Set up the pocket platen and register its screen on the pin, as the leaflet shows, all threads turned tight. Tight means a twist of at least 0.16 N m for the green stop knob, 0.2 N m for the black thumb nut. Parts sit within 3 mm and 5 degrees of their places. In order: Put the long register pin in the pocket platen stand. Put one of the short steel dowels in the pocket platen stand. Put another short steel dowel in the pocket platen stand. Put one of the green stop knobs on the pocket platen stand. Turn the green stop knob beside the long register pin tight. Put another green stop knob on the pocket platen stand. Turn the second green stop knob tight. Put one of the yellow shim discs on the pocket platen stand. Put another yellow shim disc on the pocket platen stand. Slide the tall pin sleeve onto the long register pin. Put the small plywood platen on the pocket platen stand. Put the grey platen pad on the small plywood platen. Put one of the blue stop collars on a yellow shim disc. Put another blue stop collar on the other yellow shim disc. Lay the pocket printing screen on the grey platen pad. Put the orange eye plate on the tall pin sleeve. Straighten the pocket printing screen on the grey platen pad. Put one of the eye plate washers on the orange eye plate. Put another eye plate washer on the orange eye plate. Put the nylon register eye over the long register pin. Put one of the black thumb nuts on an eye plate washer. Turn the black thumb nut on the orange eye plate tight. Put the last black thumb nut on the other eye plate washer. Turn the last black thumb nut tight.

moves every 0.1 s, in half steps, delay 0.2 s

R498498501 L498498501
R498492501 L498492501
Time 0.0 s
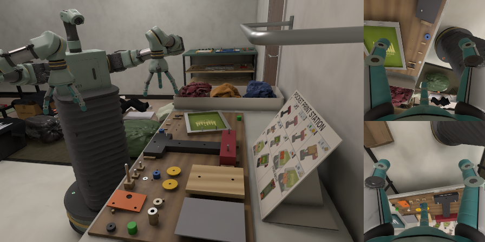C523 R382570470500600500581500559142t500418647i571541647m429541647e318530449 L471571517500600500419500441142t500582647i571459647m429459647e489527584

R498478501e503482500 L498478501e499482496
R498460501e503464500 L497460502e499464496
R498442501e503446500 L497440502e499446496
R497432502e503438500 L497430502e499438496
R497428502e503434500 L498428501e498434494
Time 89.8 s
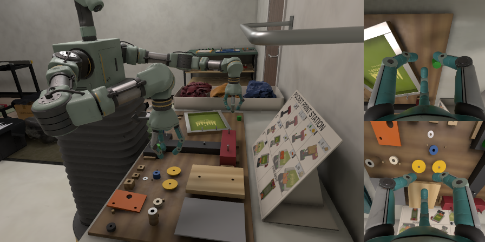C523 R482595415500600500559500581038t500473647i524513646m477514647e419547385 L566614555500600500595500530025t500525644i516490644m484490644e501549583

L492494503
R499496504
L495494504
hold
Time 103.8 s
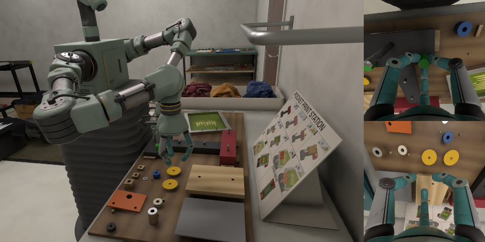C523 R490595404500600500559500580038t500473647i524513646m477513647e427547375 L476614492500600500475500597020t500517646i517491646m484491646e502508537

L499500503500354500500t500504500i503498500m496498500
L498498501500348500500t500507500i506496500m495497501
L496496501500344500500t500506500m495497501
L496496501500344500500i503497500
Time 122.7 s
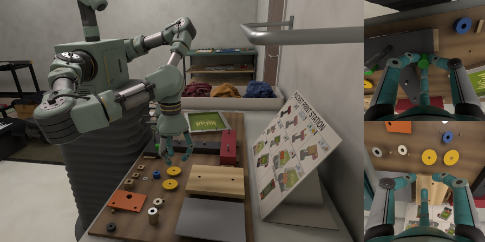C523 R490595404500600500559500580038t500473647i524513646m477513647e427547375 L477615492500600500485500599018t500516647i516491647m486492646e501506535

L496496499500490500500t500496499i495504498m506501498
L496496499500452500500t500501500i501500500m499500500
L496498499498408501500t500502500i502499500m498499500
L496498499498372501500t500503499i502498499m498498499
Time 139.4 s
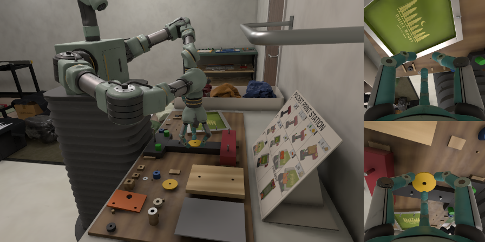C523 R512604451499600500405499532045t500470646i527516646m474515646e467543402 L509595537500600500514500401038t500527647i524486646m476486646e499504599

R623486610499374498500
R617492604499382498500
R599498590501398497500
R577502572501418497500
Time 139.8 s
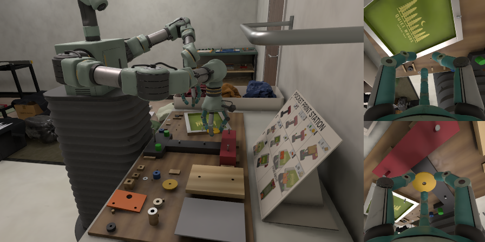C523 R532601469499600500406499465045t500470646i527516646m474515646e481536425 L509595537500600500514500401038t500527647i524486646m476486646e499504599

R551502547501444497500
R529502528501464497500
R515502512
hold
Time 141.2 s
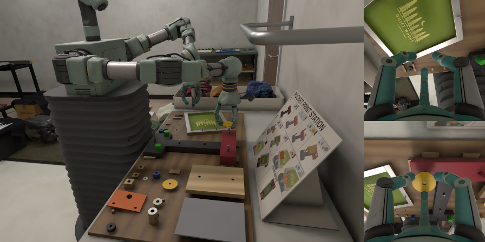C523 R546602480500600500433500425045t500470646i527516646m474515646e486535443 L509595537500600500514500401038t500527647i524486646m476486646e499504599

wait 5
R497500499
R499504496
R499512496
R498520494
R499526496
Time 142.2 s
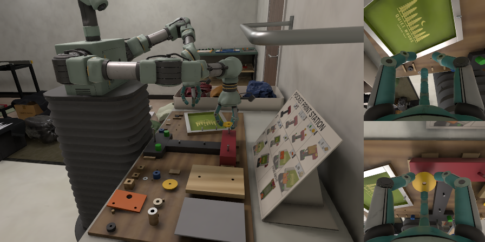C523 R546603480500600500433500425045t500470646i527516646m474515646e486536443 L509595537500600500514500401038t500527647i524486646m476486646e499504599

R499524496
R499520498
hold
hold
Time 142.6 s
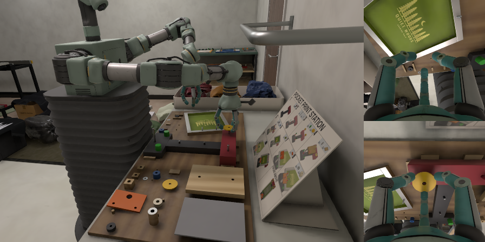C523 R546607480500600500433500425045t500470646i527516646m474515646e486538443 L509595537500600500514500401038t500527647i524486646m476486646e499504599

hold
R495498498
hold
hold
hold
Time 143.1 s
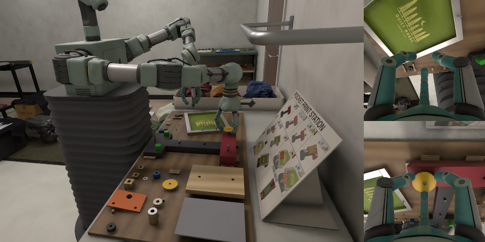C523 R546608480500600500433500425045t500470646i527516646m474515646e486539443 L509595537500600500514500401038t500527647i524486646m476486646e499504599

R496502499
R496508499
R496514499
R497514499
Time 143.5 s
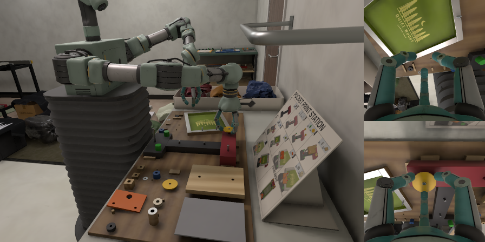C523 R546609480500600500433500425045t500470646i527516646m474515646e486539443 L509595537500600500514500401038t500527647i524486646m476486646e499504599

R497512499
R497510499t500505499i493497498m506495498
R495506498500498500500t500502500i498499500m502498500
R495502498t500499500i501500500m499500500
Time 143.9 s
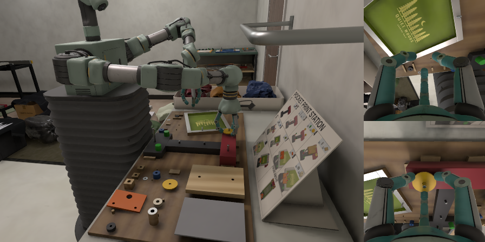C523 R546611480500600500433500425045t500470646i527516646m474515646e486541444 L509595537500600500514500401038t500527647i524486646m476486646e499504599

Rt500498500i502501500m498501500
R497500497500498500500t500497500i503502500m497502500
Rt500496500i504503500m497503500
Rt500492500i507504500m495504500
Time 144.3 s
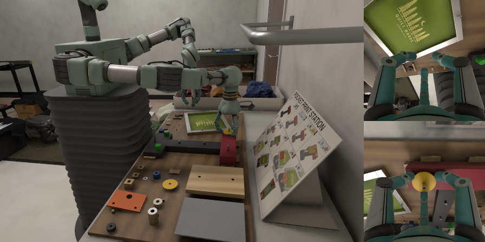C523 R546611480500600500434500425049t500468646i528516646m471516647e486541444 L509595537500600500514500401038t500527647i524486646m476486646e499504599

Rt500491500i508505501
Rt500492500i508504501m497502500
R496498499t500494500i507504501
R497490497t500500501
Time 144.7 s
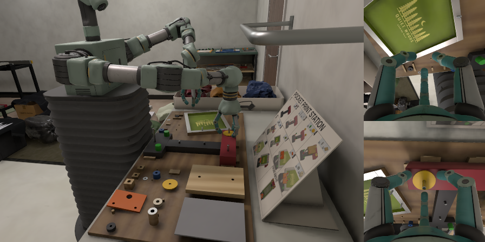C523 R546611480500600500435500424062t500459646i533519646m467519647e486541444 L509595537500600500514500401038t500527647i524486646m476486646e499504599

R497480497t500503500i506503501
R493460492500504500500
R484442487500508500500t500501500i499499500m499500500
R467434467499518498500i497498500e489470442
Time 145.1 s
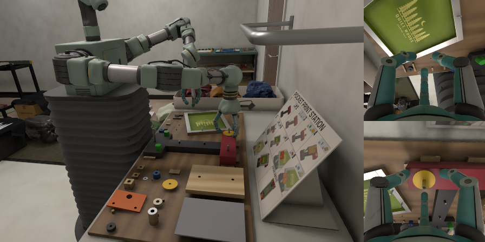C523 R546610479500600500434500425066t500460646i539522647m466520647e486540444 L509595537500600500514500401038t500527647i524486646m476486646e499504599

R448436446500528500500i496498500
R425452417500544500500
R407470396502556499500
R390488380500564500500
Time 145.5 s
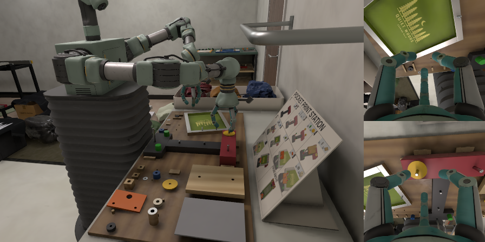C523 R540600473500600500425500434064t500460647i536520647m466520647e483535431 L509595537500600500514500401038t500527647i524486646m476486646e500504599

R384498374500568500500
R381506373501570502500
R381512373501570502500
R383520372501572502500
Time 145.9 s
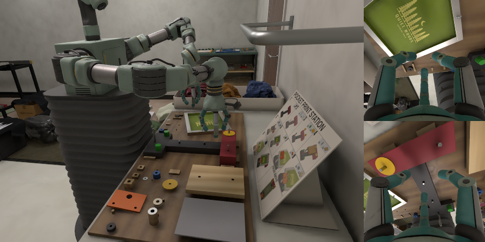C523 R524599454501600500407501463064t500460647i535520647m466520647e471535407 L509595537500600500514500401038t500527647i524486646m476486646e500504599

R383526372501572502500
R383532372501572502500
R384536376500570500500
R388538381500568500500
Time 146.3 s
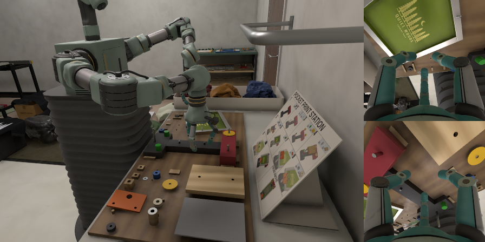C523 R506603434500600500400500501064t500460647i535520647m466520647e452540388 L509595537500600500514500401038t500527647i524486646m476486646e500504599

R395540387500564500500
R409536403498556501500
R426532421499546503500
R448522446499532503500
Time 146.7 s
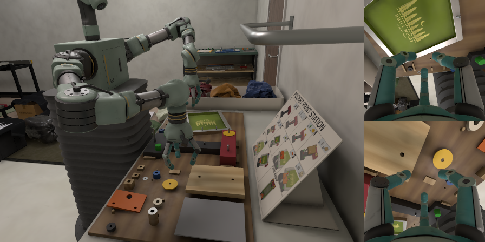C523 R490610416501600500406501535064t500460647i535520647m466520647e432543376 L508595537500600500514500401038t500527647i524486646m476486646e500504599

R468514465500522500500
R481506483
hold
hold
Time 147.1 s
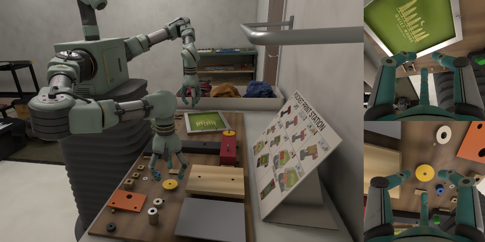C523 R483613409500600500413500549064t500460647i535520647m466520647e423544373 L509595537500600500514500401038t500527647i524486646m476486646e500504599

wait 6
R501496504
R502496506
hold
hold
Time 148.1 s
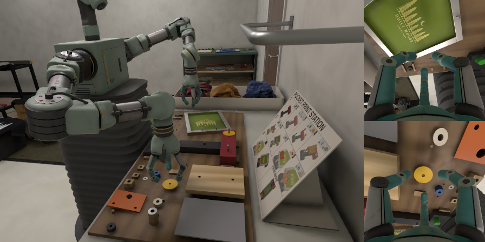C523 R483613409500600500413500550064t500460647i535520647m466520647e423544373 L508595537500600500514500401038t500527647i524486646m476486646e500504599

hold
hold
R499504503
R499512503
R499526504
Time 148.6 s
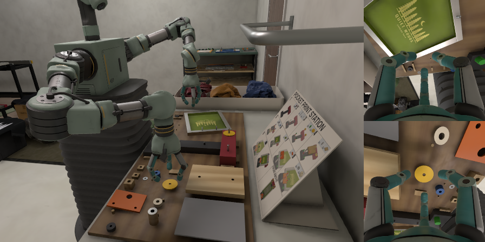C523 R483613409500600500413500550064t500460647i535520647m466520647e423544373 L508595537500600500514500401038t500527647i524486646m476486646e500504599

R501538504
R501544504500502500500
R499542503t500504500i496498500m504498500
R499532503t500505500i495497500
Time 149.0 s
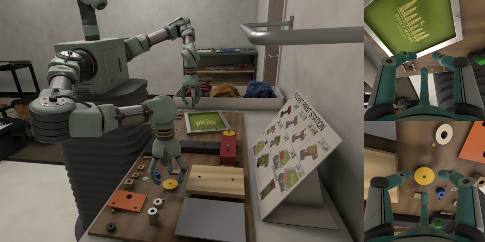C523 R484618409500600500413500550064t500460647i535520647m466520647e424547374 L509595537500600500514500401038t500527647i524486646m476486646e500504599

R499520503t500505500i495497500m505498500
R499510503t500505500i495497500m504497500
Rt500505500i495497500m504497500
Rt500505500i495497500m504497500
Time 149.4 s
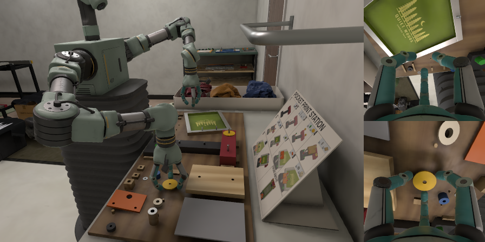C523 R484623410500600500414500550052t500466647i530517647m471517647e424549374 L508595537500600500514500401038t500527647i524486646m476486646e500504599

Rt500505500i495497500m505498500
Rt500502499i497498499m502499499
Rt500505498i493496497m506496498
Rt500507497i490494496m509494496
Ri491495497
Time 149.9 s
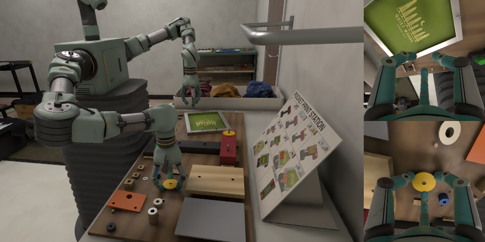C523 R484623410500600500414500550046t500469647i526515647m473516647e424549374 L508595537500600500514500401038t500527647i524486646m476486646e500504599

Ri492495497m508495497
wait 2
R498492501
R498486501
R501470504500498500500
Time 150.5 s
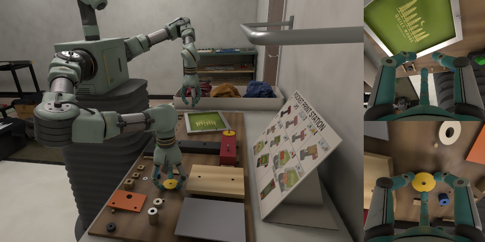C523 R484623410500600500414500550045t500469646i526515647m474515646e424549374 L508595537500600500514500401038t500527647i524486646m476486646e500504599

R510454509
R528436519500492500500
R551428535500488500500
R579428552500482500500
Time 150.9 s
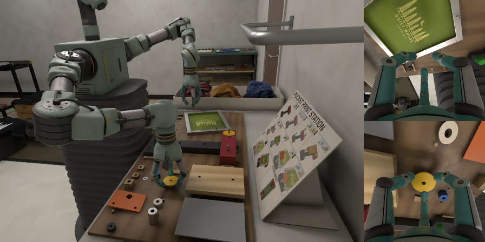C523 R485618410500600500413500549045t500469646i526515647m474515646e425547374 L508595537500600500514500401038t500527647i524486646m476486646e500504599

R603432567498476501500
R622442579498472501500
R633450585498470501500
R637460588500470500500i493494497
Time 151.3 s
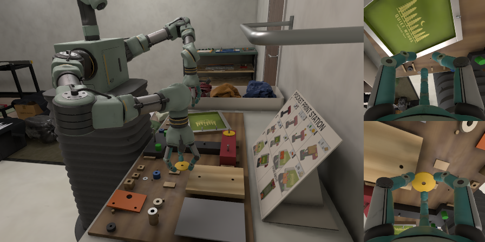C523 R499608419500600500408500539044t500469646i526515646m474515646e440543381 L509595537500600500514500401038t500527647i524486646m476486646e500504599

R639466590500470500500
R634476587499470498500
R628482583499472498500
R607490572499476498500
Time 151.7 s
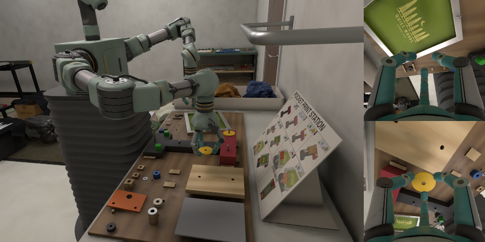C523 R521603432499600500403499524045t500469646i526515646m474515646e461540396 L509595537500600500514500401038t500527647i524486646m476486646e500504599

R586494556499480498500
R557500539
R534500524501492497500
R517500511m507494497
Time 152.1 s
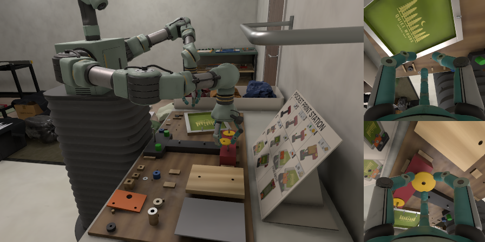C523 R536602442499600500401499512045t500469646i526515646m474515646e473538411 L509595537500600500514500401038t500527647i524486646m476486646e500504599

hold
hold
hold
hold
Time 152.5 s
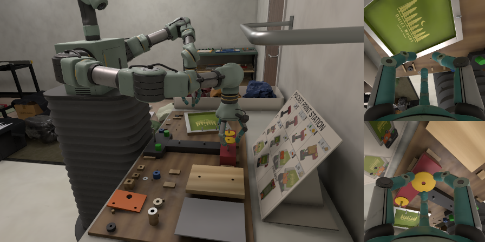C523 R539602443500600500401500511045t500469646i526514646m474514646e475538413 L509595537500600500514500401038t500527647i524486646m476486646e500504599

hold
hold
R496498499
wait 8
R497504497
R495510498
R494520496
R495524498m506495498
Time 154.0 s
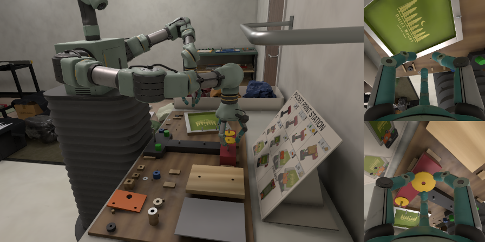C523 R538603443500600500401500511045t500469646i526514646m474514646e474539413 L509595537500600500514500401038t500527647i524486646m476486646e500504599

R497522499
R497518499
R498510501
hold
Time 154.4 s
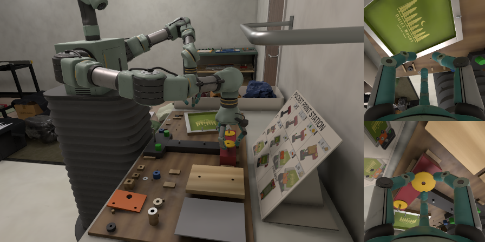C523 R538607443500600500401500511045t500469646i526514646m473514646e474541413 L509595537500600500514500401038t500527647i524486646m476486646e500504599

hold
hold
hold
R498504501
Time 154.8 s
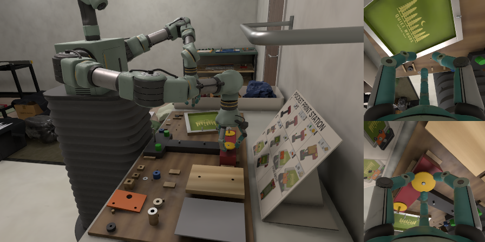C523 R538608443500600500401500511045t500469646i526515646m473514646e474542413 L509595537500600500514500401038t500527647i524486646m476486646e500504599

R497510499
R497516499
R497518499
R497514499
R497510499t500506498i495496498m505496498
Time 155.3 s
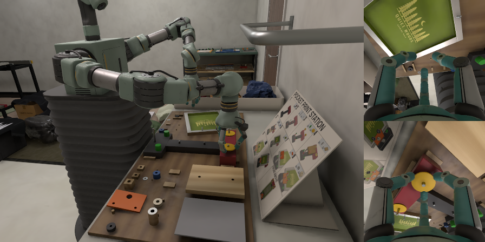C523 R538610443500600500401500511045t500469646i526515646m473514646e474543413 L509595537500600500514500401038t500527647i524486646m476486646e500504599

R497506499500498500500t500502500i498499500m502499500
Rt500499500i501500500m499500500
Rt500498500i502501500m498501500
R497502499500498500500t500497500i503502500m497502500
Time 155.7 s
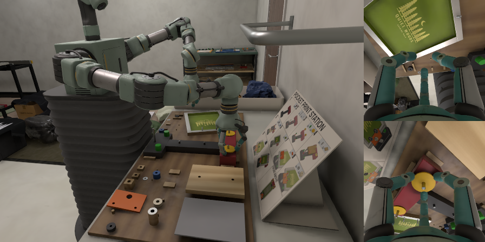C523 R538611443500600500401500510046t500468647i526515646m473515646e474544414 L508595537500600500514500401038t500527647i524486646m476486646e500504599

Rt500496500i505502500m496502500
Rt500495500i509505501m493505501
Rt500496500i510505501m492505501
Ri510505501m492506501
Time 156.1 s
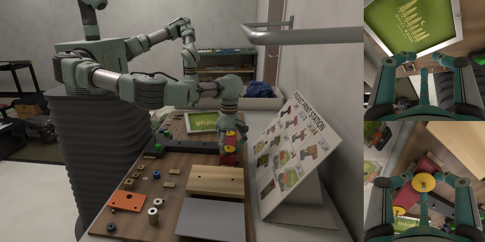C523 R538611443500600500400500509052t500463647i528517646m471516646e474544414 L509595537500600500514500401038t500527647i524486646m476486646e500504599

R496500501i509504501m493505501
R496492501t500499500m494504501
R494482500i506503501m495504501
R490462495500502500500
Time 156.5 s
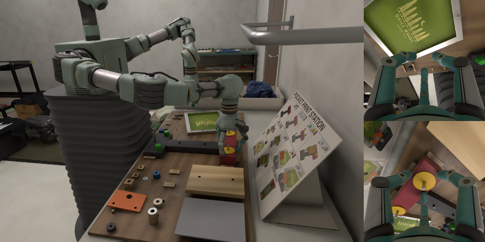C523 R538611443500600500400500509064t500461647i536520646m465520646e474544414 L509595537500600500514500401038t500527647i524486646m476486646e500504599

R484442487500504500500t500504500i497499500m503498500
R469432469500510500500t500510500i490495500m510494500
R448434446500516500500t500505500i489494500m510493500
R424448419500524500500t500505500i490494500m509494500
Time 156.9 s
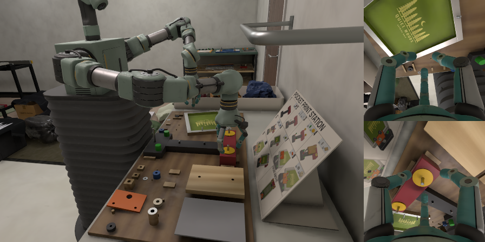C523 R537605441500600500401500511061t500465647i536521647m465520647e473539411 L509595537500600500514500401038t500527647i524486646m476486646e500504599

R405466398500530500500t500503500i495497500
R391482382500534500500i498499499m503499499e399502392
R384492376500536500500t500506499i494496498m507496498
R379502374500538500500t500501500i499499500m501500500
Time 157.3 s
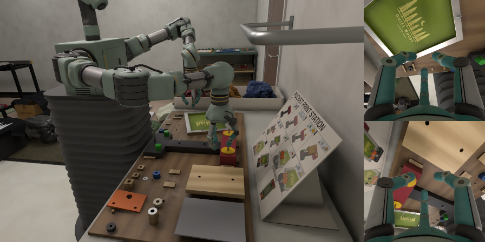C523 R524598427500600500403500525044t500470647i527515647m474515647e461536395 L509595537500600500514500401038t500527647i524486646m476486646e500504599

R379506374501538502500t500499500
R379512374501538502500
R381518373501538502500
R382524375500538500500
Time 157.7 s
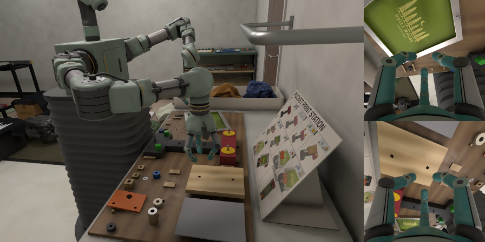C523 R506599407500600500410500544041t500471646i525514647m475514647e441538380 L508595537500600500514500401038t500527647i524486646m476486646e499504599

R383530377500538500500
R387532382498538501500
R393534388499536503500
R407532404498530501500
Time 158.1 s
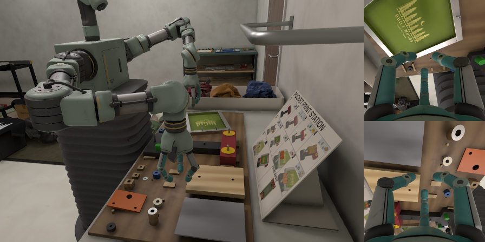C523 R489604388501600500421500562042t500471646i525514647m475515647e420539372 L508595537500600500514500401038t500527647i524486646m476486646e499504599

R424528421500526500500
R446520445500518500500
R464512466500512500500
hold
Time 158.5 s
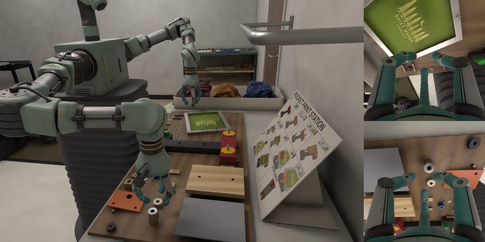C523 R476609374500600500431500573042t500471646i525514647m475515647e406539369 L508595537500600500514500401038t500527647i524486646m476486646e499504599

R491500493
hold
hold
hold
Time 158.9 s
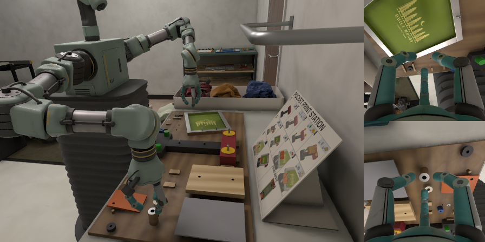C523 R474610372500600500433500574042t500471646i525514647m475515647e404539369 L509595537500600500514500401038t500527647i524486646m476486646e499504599

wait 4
R499496504
hold
R499496504
hold
hold
R499502503
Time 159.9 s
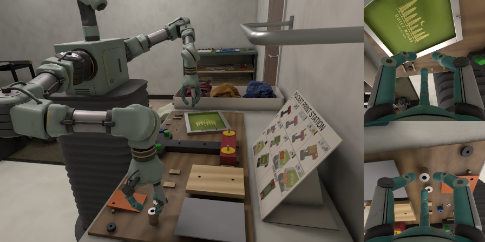C523 R474610372500600500433500574042t500471646i525514647m475515647e404539369 L508595537500600500514500401038t500527647i524486646m476486646e499504599

R499508503
R499520504
R499530504
R498536505
R497534503t500504500i496498500m504497500
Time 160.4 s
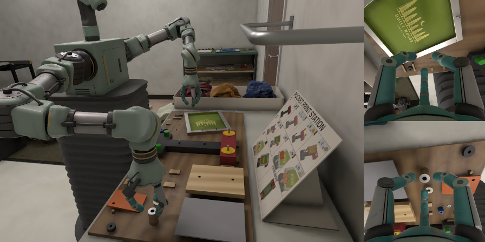C523 R474613372500600500433500574042t500471646i525514647m475515647e405539369 L508595537500600500514500401038t500527647i524486646m476486646e499504599

R497524503t500505500
R499516503t500505500i495498500m505497500
Rt500505500i495498500m505497500
Rt500505500i496497500m505497500
